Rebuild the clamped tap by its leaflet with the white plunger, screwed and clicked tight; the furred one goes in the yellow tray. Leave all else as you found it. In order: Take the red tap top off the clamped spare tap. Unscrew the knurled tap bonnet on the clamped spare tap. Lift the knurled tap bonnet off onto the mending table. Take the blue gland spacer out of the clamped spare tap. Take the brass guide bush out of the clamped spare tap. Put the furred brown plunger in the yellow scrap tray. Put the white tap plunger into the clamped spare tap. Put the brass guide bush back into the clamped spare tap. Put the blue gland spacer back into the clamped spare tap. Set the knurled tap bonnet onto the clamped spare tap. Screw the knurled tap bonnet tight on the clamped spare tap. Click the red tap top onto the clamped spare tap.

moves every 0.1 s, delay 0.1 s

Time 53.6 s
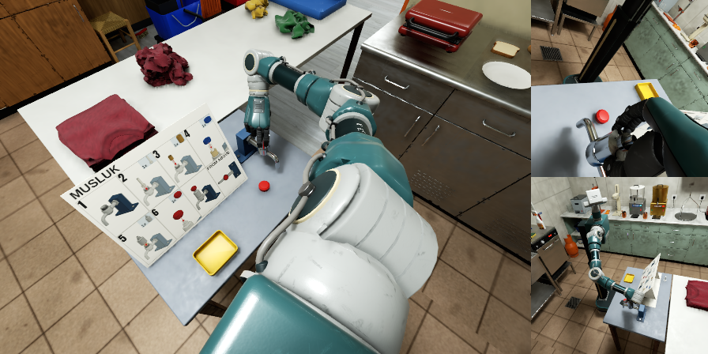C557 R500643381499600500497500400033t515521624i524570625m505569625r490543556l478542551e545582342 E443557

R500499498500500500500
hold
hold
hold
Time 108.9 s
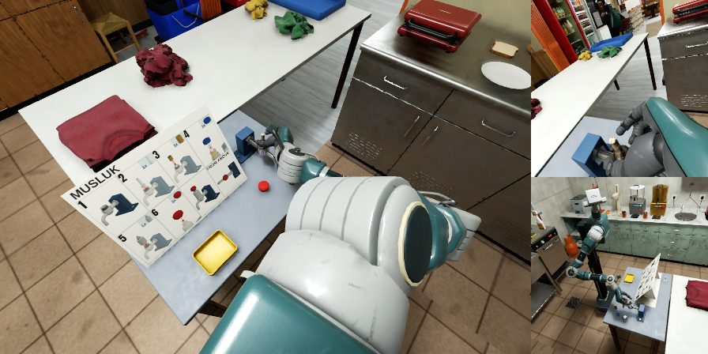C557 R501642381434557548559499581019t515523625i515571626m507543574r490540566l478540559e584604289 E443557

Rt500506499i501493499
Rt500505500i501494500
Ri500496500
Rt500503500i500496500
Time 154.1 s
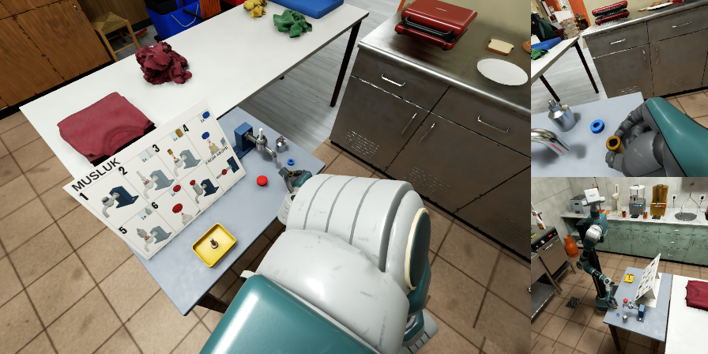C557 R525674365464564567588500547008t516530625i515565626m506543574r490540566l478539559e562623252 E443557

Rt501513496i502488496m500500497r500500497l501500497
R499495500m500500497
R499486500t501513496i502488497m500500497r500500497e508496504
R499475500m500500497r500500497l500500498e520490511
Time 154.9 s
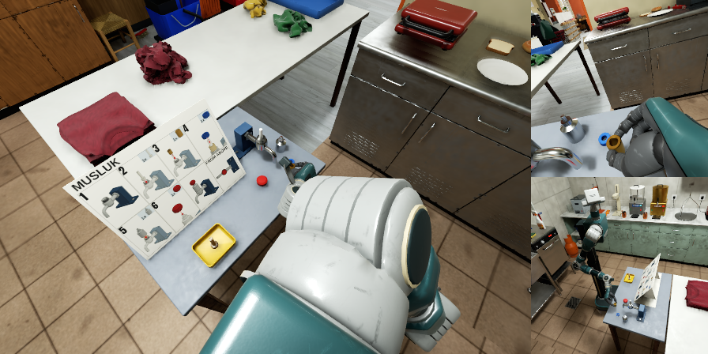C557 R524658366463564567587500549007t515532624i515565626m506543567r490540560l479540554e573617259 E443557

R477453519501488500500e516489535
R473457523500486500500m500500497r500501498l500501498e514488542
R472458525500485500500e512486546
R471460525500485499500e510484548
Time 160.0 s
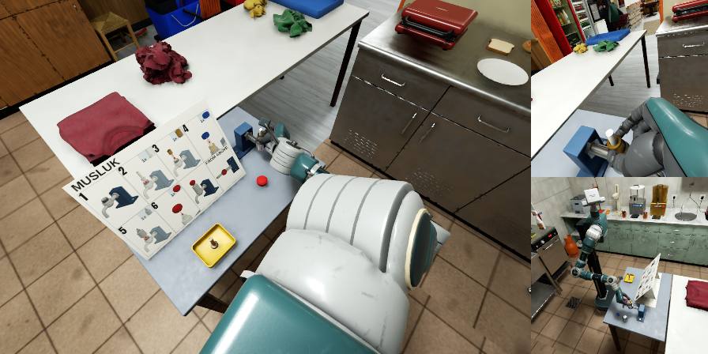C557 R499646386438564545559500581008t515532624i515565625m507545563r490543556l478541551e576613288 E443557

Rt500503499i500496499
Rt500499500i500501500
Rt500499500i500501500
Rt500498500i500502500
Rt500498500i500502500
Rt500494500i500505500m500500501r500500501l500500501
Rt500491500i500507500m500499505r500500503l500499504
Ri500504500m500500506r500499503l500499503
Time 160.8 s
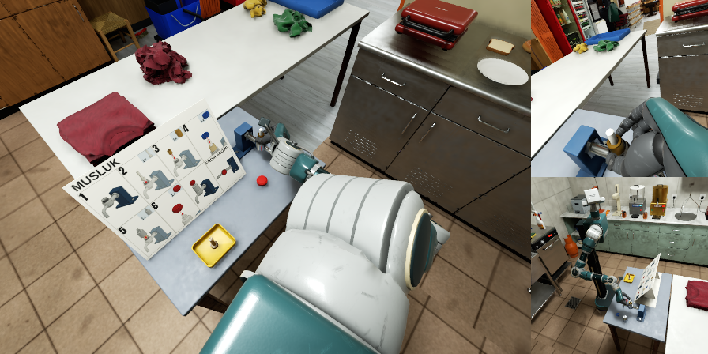C557 R499646386438564545559500581018t515525624i515572626m507545564r490543557l478541552e576613288 E443557

Rm500500506r500498506l501498505
Rm500500506r500499504l501500503
Rm500499505r500500504l500500503
R500498498r500500502l500500502
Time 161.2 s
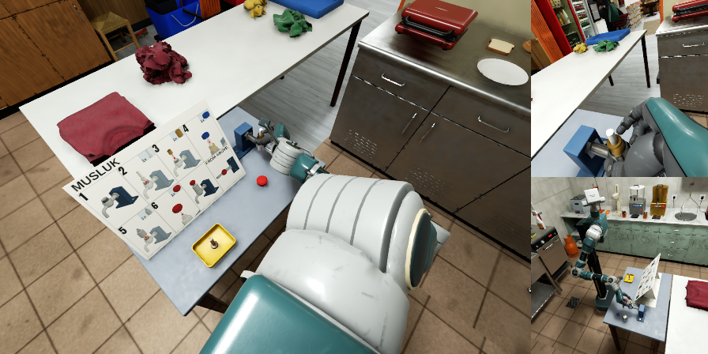C557 R499646386438564545559500581022t515521624i515573626m507544572r490541563l478540557e576613288 E443557

R507493493r500500502
R515487487r500500502l501500501
R525487482499503499500r500500502l501500501e520486484
R532494480498506498500r500499501e518487478
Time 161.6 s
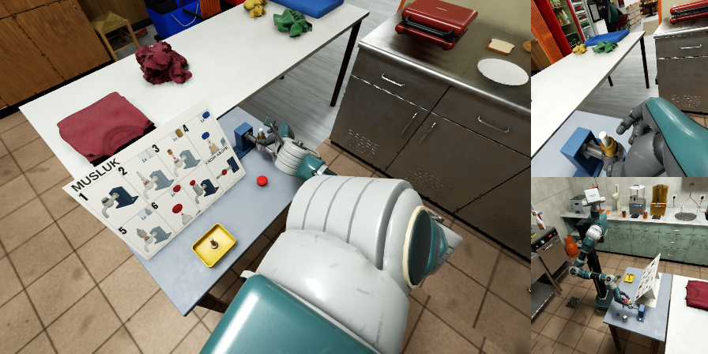C557 R505642381439565546560500580022t515521624i515573626m507544574r490541565l478540559e581609283 E443557

R536509481496510497500r500499501e510496473
R538522483495514496500l500499501e500504472
R538529484495516495500e495508474
R537531485495516494500e493508477
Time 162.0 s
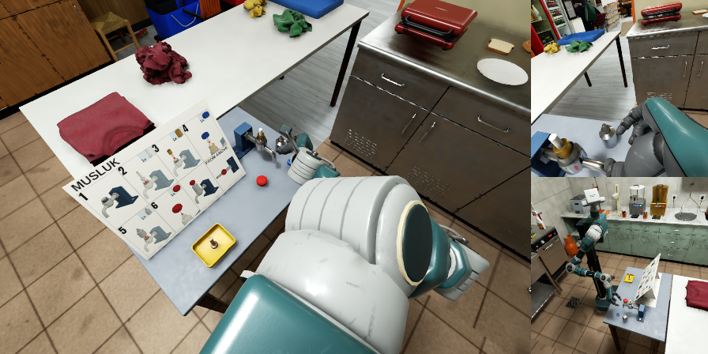C557 R522650375452571551574501568022t515521624i515573626m507544574r490540566l478539560e583610271 E443557

R532531487495514495500e492508482
R524530490496510496500e491508486
R514528494498506498500e491508492
R506525497499503499500e492507496
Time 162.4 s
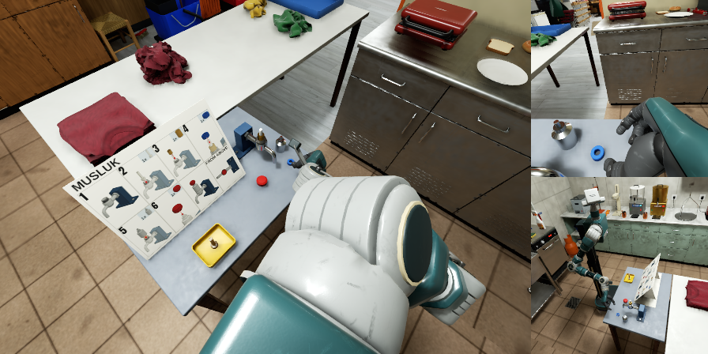C557 R533662371463576553583500556022t515521624i515573626m507544574r490540566l478539560e580612266 E443557

R502515498e495505499
R500505499e498502501
R499500499e500500502
Re500500502
hold
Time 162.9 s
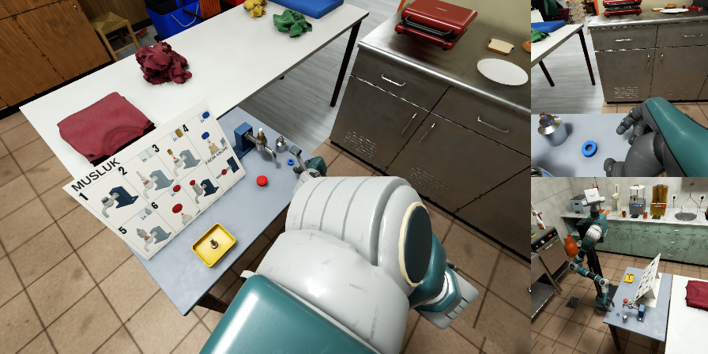C557 R534667370465577554584500555022t515521624i515573626m507544574r490540566l478539560e578614264 E443557

hold
R494508508t500498500i500501500
R489517516t500496500i500503500
R486520521e483513521
R486518520e483511522
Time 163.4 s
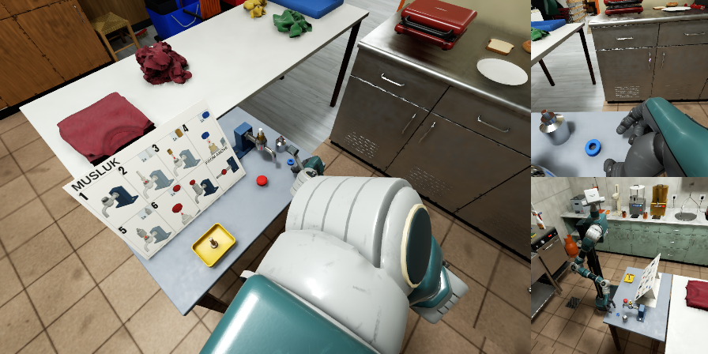C557 R532671375464577554584500555026t514519624i515575626m507544574r490540566l478539560e573618269 E443557

R488513517500501500500m500500501e486509519
R491508513e489507514
R495503506e494503508
R498501501e498500503
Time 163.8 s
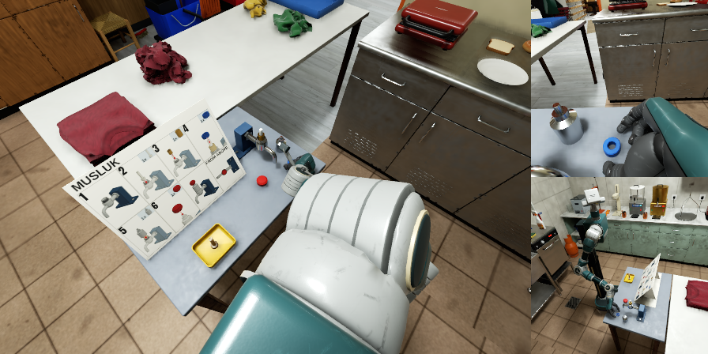C557 R527676381465576554584501554028t514517624i515576626m507544574r490540566l478539560e569621274 E443557

Re500500502
hold
Rt500503500i500496499
Rt500505500i500494499
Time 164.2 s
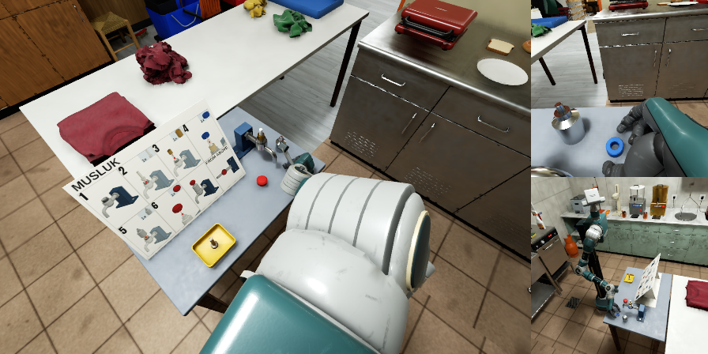C557 R527677382465576554584501554028t515517624i515576626m507544575r490540566l478539560e569621275 E443557

Ri500495500
Rt500504500i500496500
Rt499504500i500497500
Rt499504500i500496500
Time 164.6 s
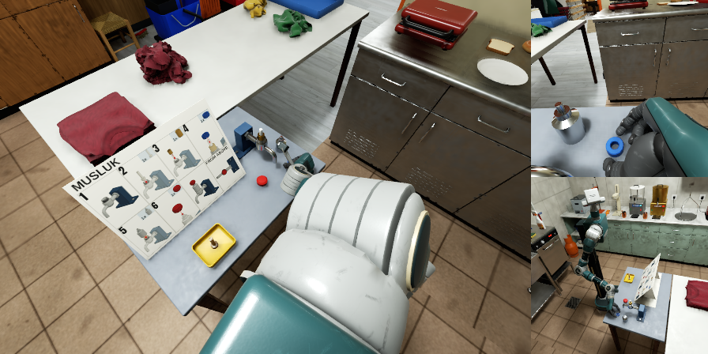C557 R527677381465577554584501554020t516522624i515571625m507544575r490540566l478539560e569621275 E443557

Rt499504500i500496500
Rt499504500i500496500
Rt499505500i500496500
Rt499505500i500496500
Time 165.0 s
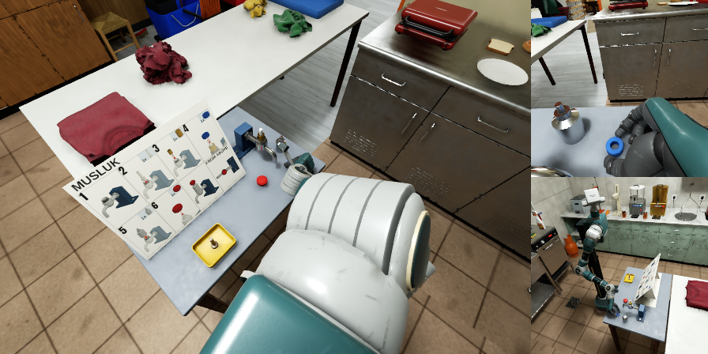C557 R527677381465576554584501554015t516525625i515566625m507544575r490540566l478539560e569621275 E443557

Rt499505500i500496500
Rt499503499i500497499m500500499
Rt500507498i501493498m500500497r500500497l501501498
hold
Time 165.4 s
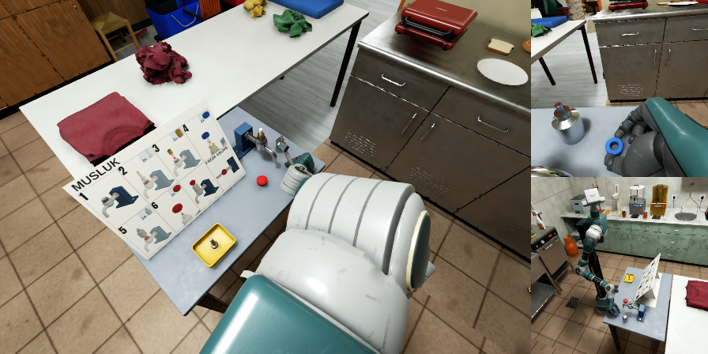C557 R527677382465576554584501554012t516527625i515565626m507544574r490540566l478539560e569621275 E443557

R499499499t500509498i501493498m500500497r500500497l501501497
R499492499t499506499i500495499m500500497r500500497
R499483499t499505499i500496499m500500497r500500497l500500498
R499474500m500500497r500501498l500500498
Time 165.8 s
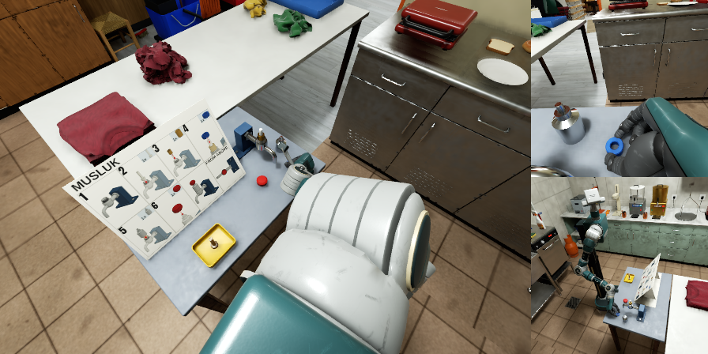C557 R527675381465577554584501554012t516527625i515565625m507544570r490540562l479540556e569620275 E443557

R499468500e512491505
R496462500500498499500r500501499e514489508
R492457501500497499500e513489510
R485455502500494500500e511489515
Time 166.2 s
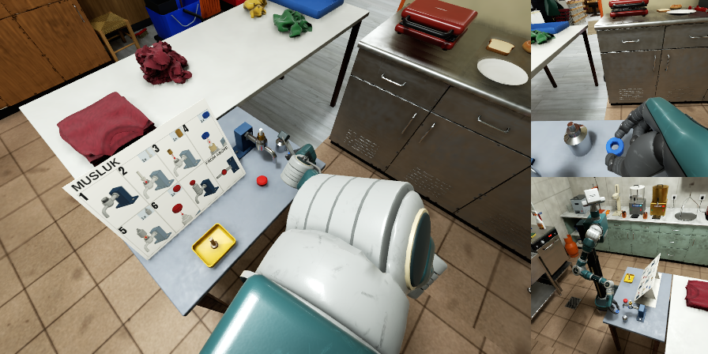C557 R526660381464577553583500556012t515527624i515565625m507544568r490541560l479540555e574616277 E443557

R479456503501492500500e510488520
R472459505500489500500e507488524
R468463506500488500500e504489528
R465468507500487500500e502490530
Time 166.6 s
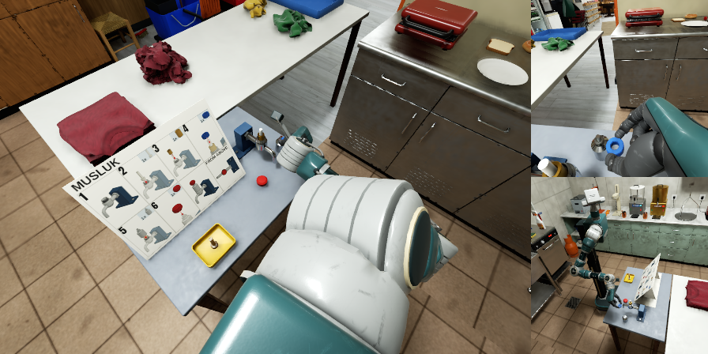C557 R516642383458577548575500566012t515527624i515565625m507544568r490541560l479540555e577612287 E443557

R465473506500486500500e500490529
R468479505500487500500e498491525
R474487504500490500500e497493520
R484499502500494500500e497497511
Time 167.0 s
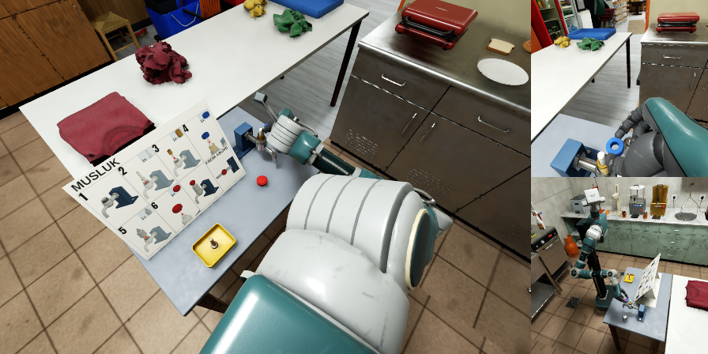C557 R504633385450577541563500577012t515527624i515565625m507544568r490541560l479540555e577609295 E443557

R493509501500497500500e498501502
R498509499e499501498
Re500500499
hold
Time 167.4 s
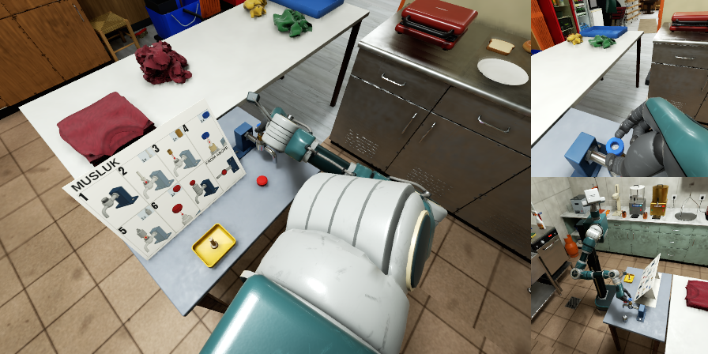C557 R499634386448577538559500581012t515527624i515565625m507544568r490541560l479540555e576609298 E443557

Rt501505499
hold
R499501500
R500502501
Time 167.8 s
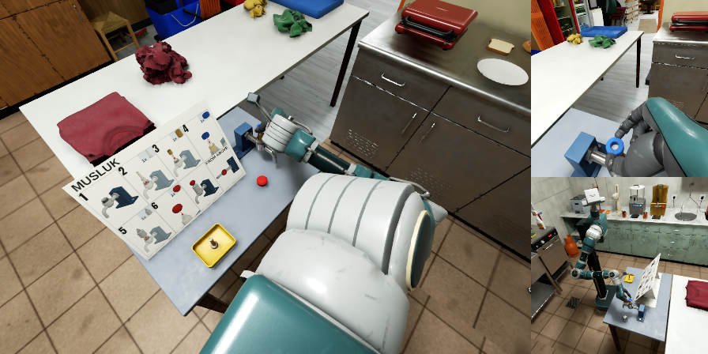C557 R499635386448577538559500581012t516527625i515565625m507544568r490541560l479540555e576609298 E443557

R500503500
R500504499
R499504499
R499504499
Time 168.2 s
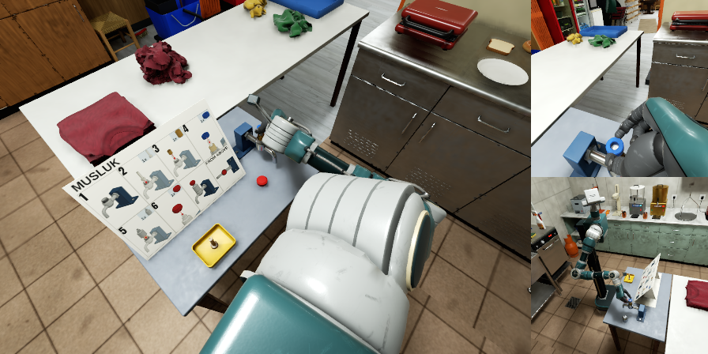C557 R499636386448577538559500581012t516527625i515565625m507544568r490541560l479540555e575609297 E443557

R500505499
R500505499
R500504499
R500504499
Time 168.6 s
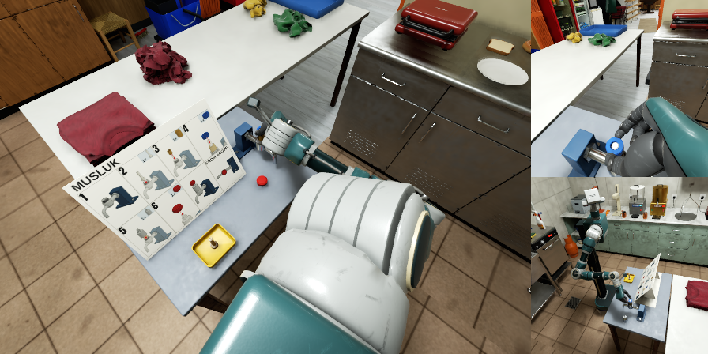C557 R499639386448577538559500581012t516527625i515565625m507544568r490541560l479540555e575610296 E443557

R500505499
R499505499
R499504499
R500504499
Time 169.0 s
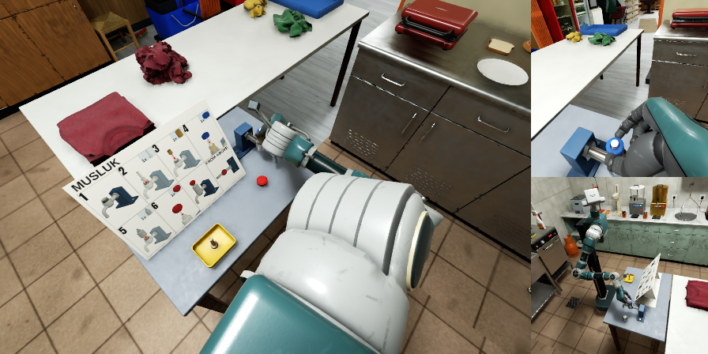C557 R499641387448577538559500581012t516527625i515565625m507544568r490541560l479540555e574611296 E443557

R500505499
R500505499e501499500
R500505498e501499500
R500499499e500501500
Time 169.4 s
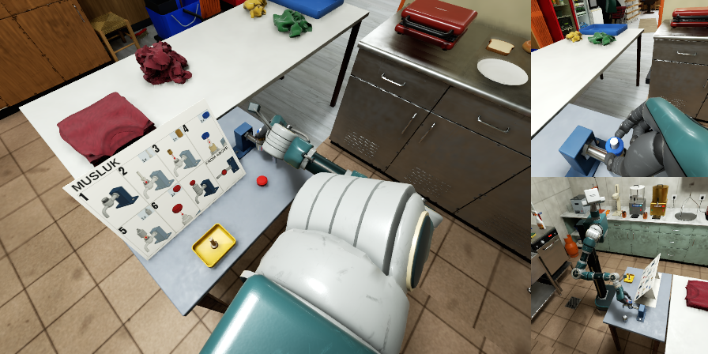C557 R499642387448577538559500581012t517527624i515565625m507544568r490541560l479540555e574611296 E443557

Re499501500
hold
hold
hold
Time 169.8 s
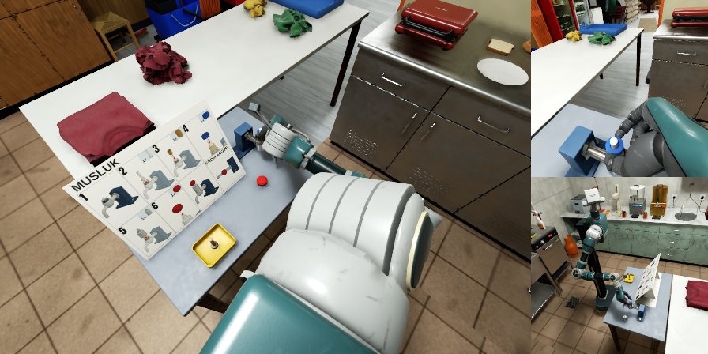C557 R499642387448577538559500581012t516527624i515565625m507544568r490541560l479540555e574611295 E443557

hold
Re497504497
Re487516486
Re476526478
